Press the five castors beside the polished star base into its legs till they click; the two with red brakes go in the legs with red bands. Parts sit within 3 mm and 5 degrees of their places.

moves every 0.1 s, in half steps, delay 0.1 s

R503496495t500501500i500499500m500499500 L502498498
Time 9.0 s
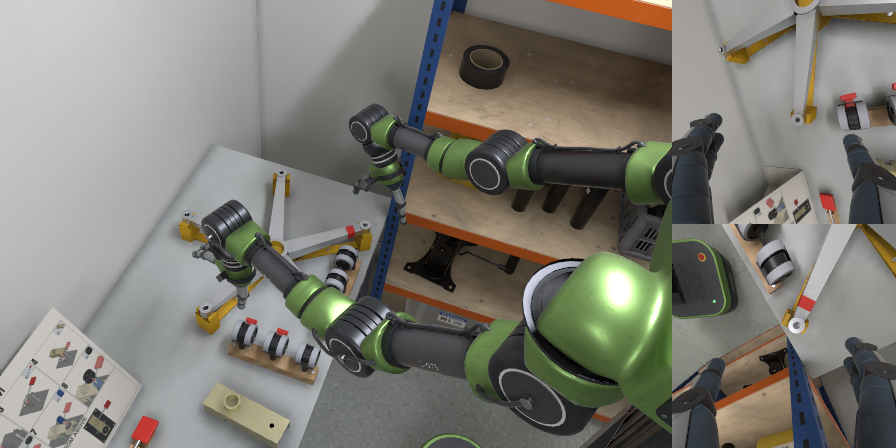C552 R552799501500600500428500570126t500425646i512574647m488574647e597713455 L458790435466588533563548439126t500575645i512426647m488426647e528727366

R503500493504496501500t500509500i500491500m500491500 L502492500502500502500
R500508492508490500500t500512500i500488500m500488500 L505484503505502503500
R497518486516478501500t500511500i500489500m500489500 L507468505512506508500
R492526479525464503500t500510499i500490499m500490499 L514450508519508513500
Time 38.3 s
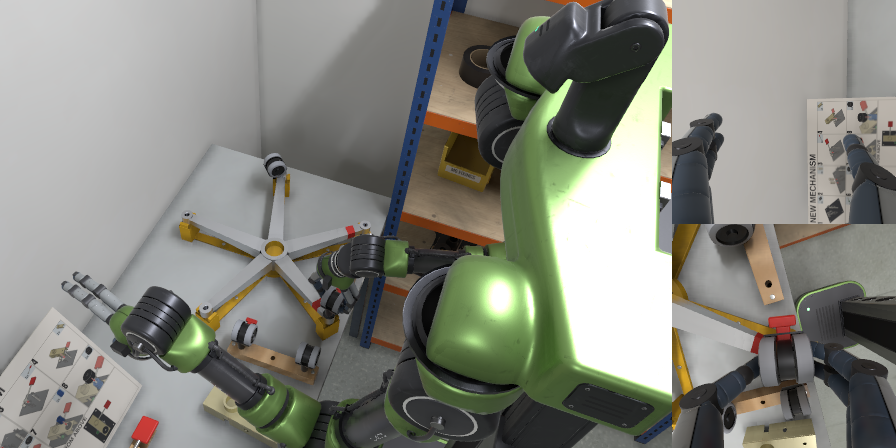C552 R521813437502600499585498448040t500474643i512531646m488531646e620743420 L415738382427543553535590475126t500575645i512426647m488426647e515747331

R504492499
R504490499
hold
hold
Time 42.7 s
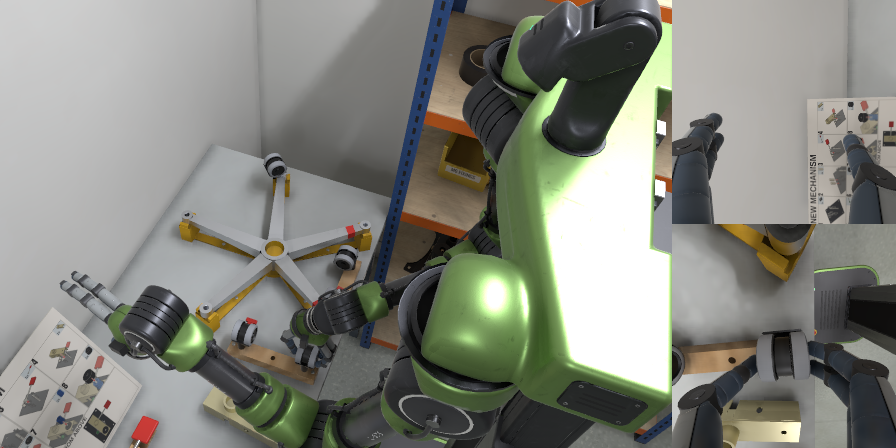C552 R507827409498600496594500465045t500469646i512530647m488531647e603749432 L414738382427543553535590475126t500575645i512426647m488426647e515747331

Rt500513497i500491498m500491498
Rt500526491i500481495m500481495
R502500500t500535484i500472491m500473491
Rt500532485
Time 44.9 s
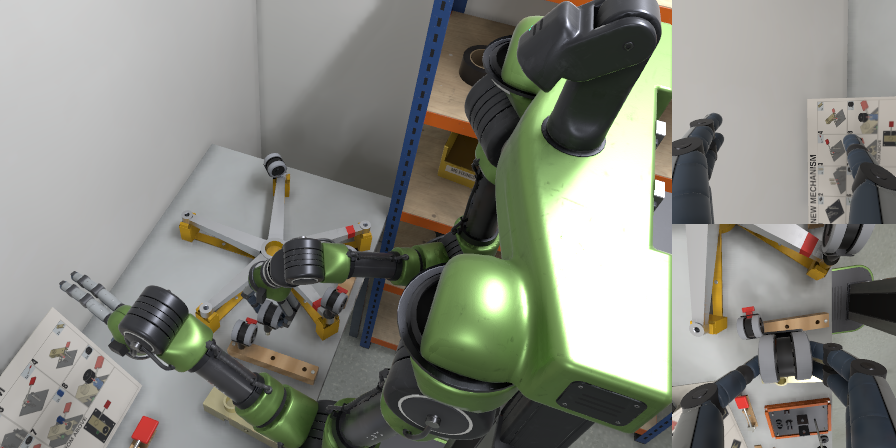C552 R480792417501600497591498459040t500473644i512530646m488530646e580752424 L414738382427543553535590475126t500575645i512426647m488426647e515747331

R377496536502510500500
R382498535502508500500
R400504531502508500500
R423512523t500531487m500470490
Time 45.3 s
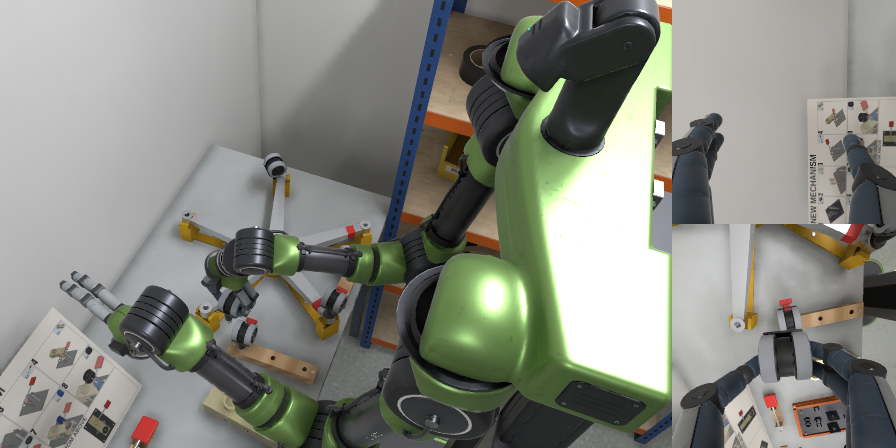C552 R460792423502600498589497454040t500473644i512530646m488530646e560749423 L414738382427543553535590475126t500575645i512426647m488426647e515747331

R454520513
R479524506
R492522502
R496520501
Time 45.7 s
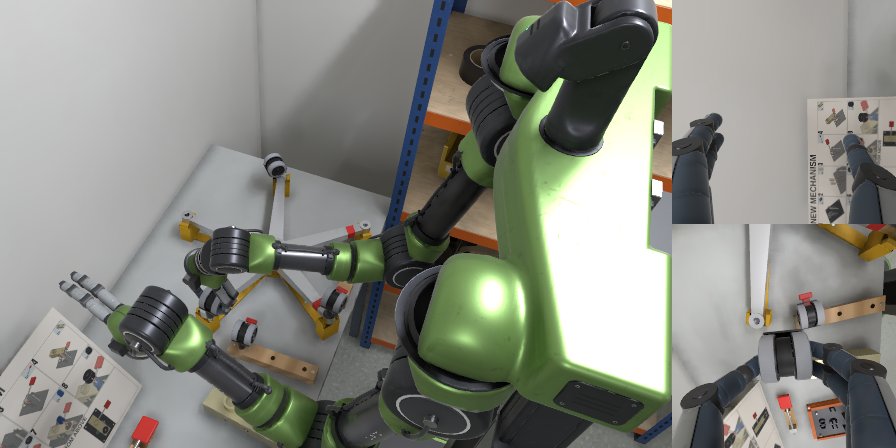C552 R453796424502600498588497453040t500473644i512530646m488530646e554748423 L414738382427543553535590475126t500575645i512426647m488426647e515747331

hold
R500506500
hold
hold
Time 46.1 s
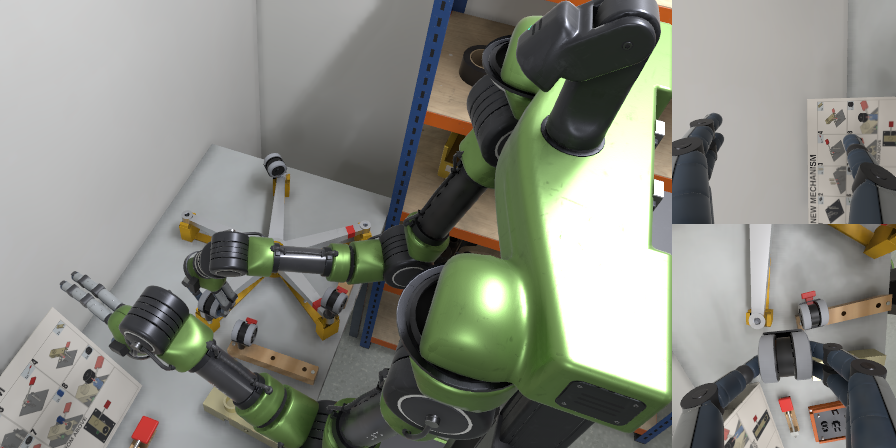C552 R453798424502600498588498453040t500473644i512530646m488530646e554748423 L414738382427543553535590475126t500575645i512426647m488426647e515747331

hold
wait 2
R496504521
R488510543
R480516567
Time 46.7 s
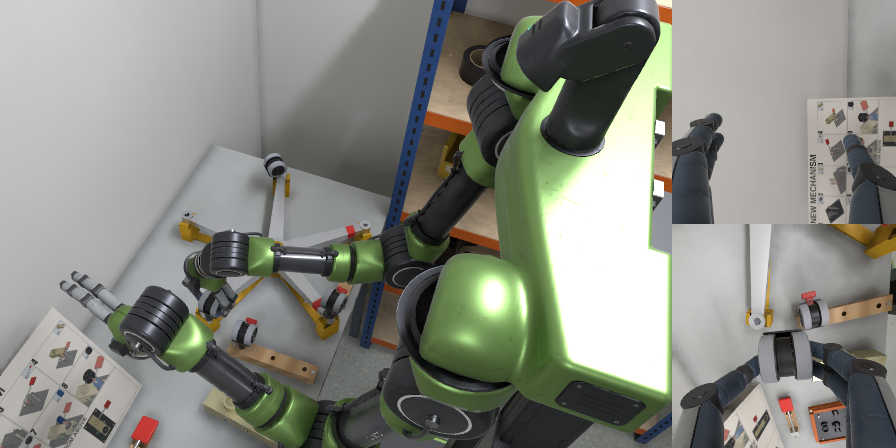C552 R452799426502600499588498453040t500473644i512530646m488530646e553748423 L414738382427543553535590475126t500575645i512426647m488426647e515747331

R478520574
R480524565
R488526545
R495526525
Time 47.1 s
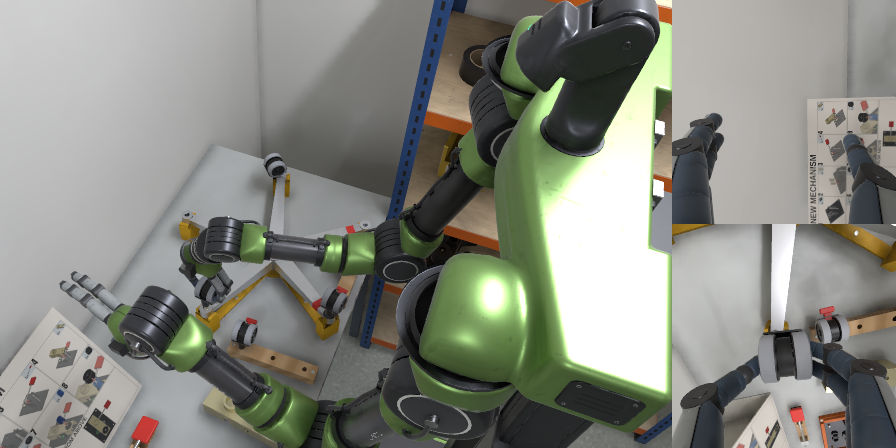C552 R448803438502600498588497453040t500473644i512530646m488530646e549746426 L414738382427543553535590475126t500575645i512426647m488426647e515747331

R498526511
R500528502
R502526500
R504518499
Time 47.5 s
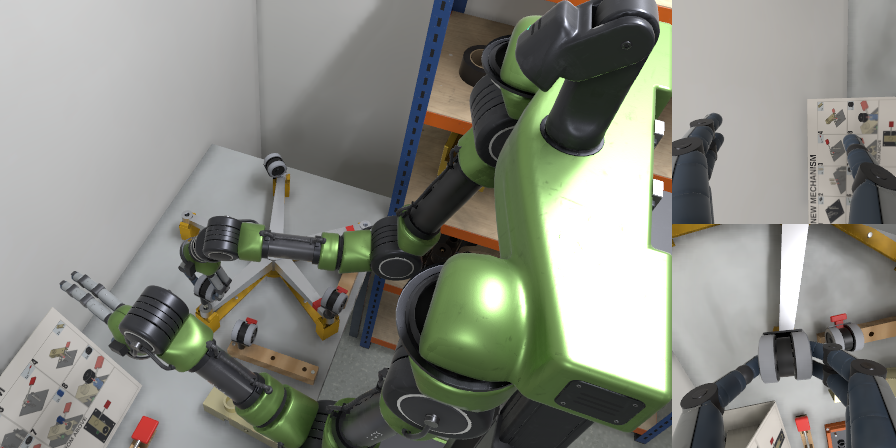C552 R448808440502600498588498453040t500473644i512530646m488530646e549746426 L414738382427543553535590475126t500575645i512426647m488426647e515747331

hold
hold
R502500500
hold
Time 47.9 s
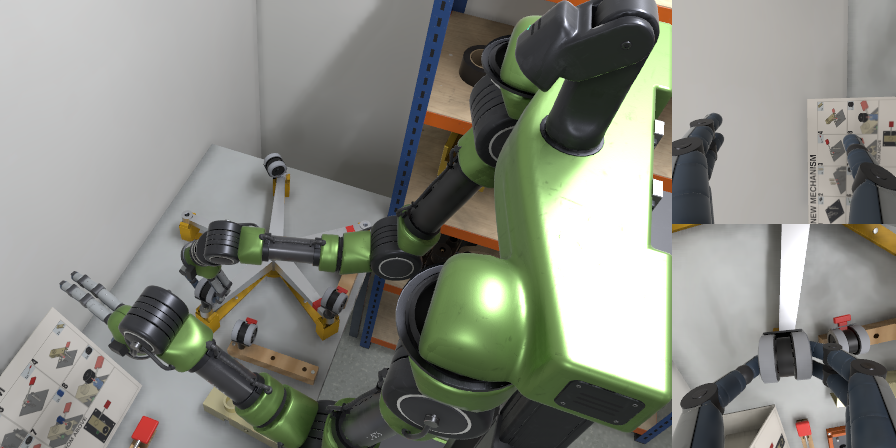C552 R448810440502600498588498453040t500473644i512530646m488530646e549746426 L414738382427543553535590475126t500575645i512426647m488426647e515747331

hold
R502508500
R502518500
R502524500
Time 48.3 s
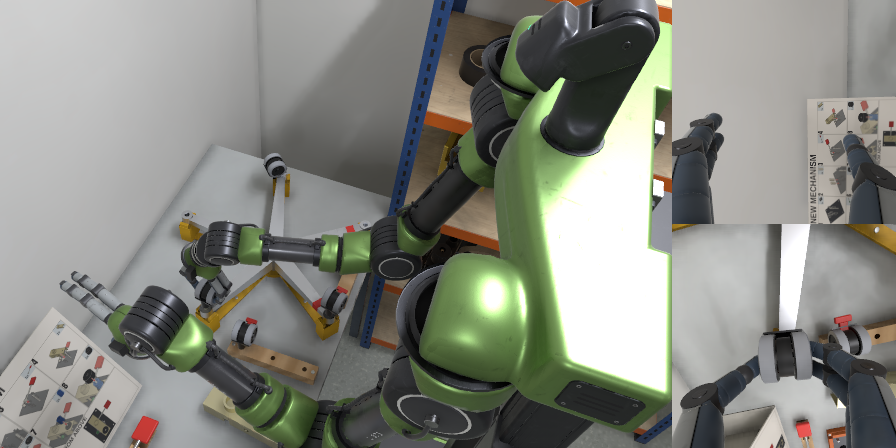C552 R448811440502600499588498453040t500473644i512530646m488530646e548746426 L414738382427543553535590475126t500575645i512426647m488426647e515747331

R502526500
R502528500t500530488i500469489m500470489
R504536499
R504536499t500532486i500471491m500472491
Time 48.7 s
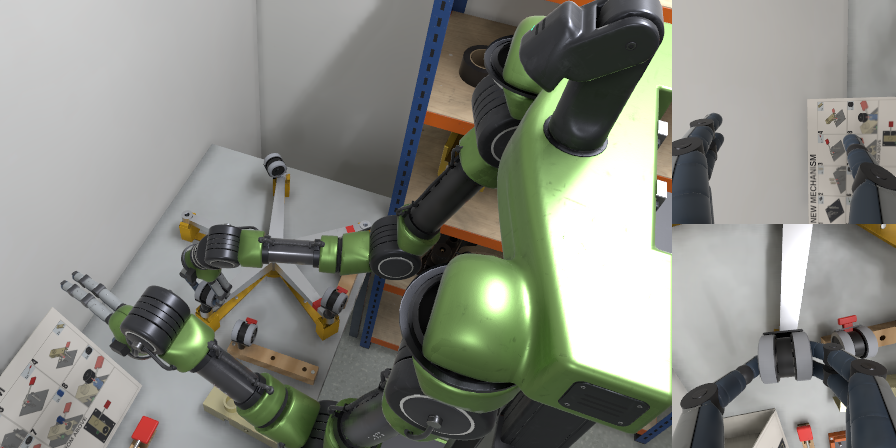C552 R447813440501600499588499453040t500473644i512530646m488530646e547746427 L415738382427543553535590475126t500575645i512426647m488426647e515747331

R504532501
R504520501
R506506501
R506496499
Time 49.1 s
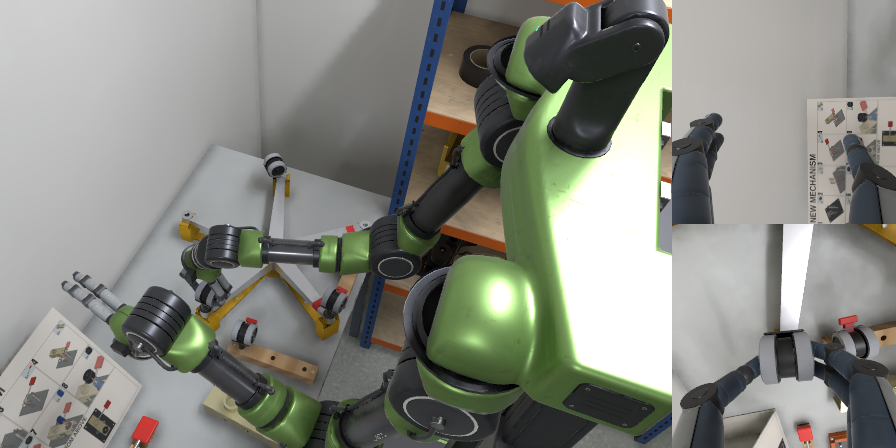C552 R447813440502600498588498453040t500474643i512531646m488531646e547746427 L415738382427543553535590475126t500575645i512426647m488426647e515747331

R506490499
R506488499
hold
R504490499
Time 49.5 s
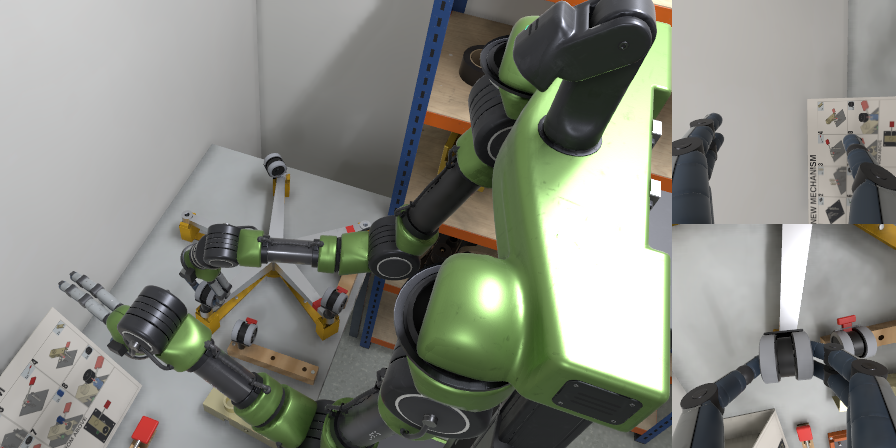C552 R447812440502600498588497453040t500473644i512530646m488531646e548746426 L414738382427543553535590475126t500575645i512426647m488426647e515748331

hold
hold
hold
R502496502t500517495i500485497m500485497
R502498502t500501500i500500501m500500501
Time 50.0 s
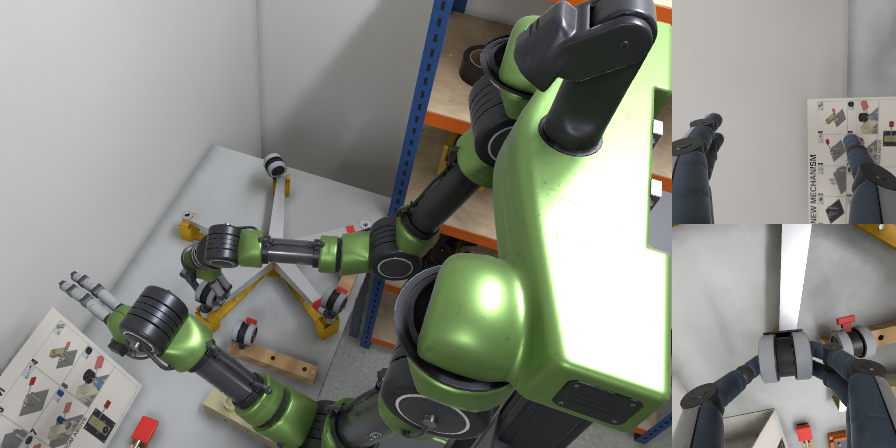C552 R448812440502600499588498453041t500473644i512531647m488531646e548746426 L414738382427543553535590475126t500575645i512426647m488426647e515747331

Rt500498500i500501500m500501500
R502496502t500497500i500502500m500502500
R502478500t500497499i500503499m500503499
R504454499t500498500
